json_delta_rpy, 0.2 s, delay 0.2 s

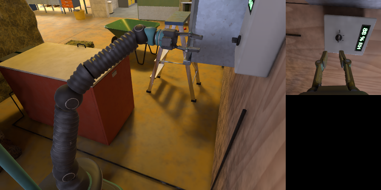R 458 -508 1163, 1 -100 -7, 11 -7 99, 34. Camera -204 -577 1420, 72 34 -61, 39 -92 -5

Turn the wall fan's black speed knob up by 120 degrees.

{"arm": {"position": {"x": 1.0, "y": -12.4, "z": 3.9}, "rotation": {"roll": -1.2, "pitch": -1.4, "yaw": 0.1}, "grip": 0.35}}
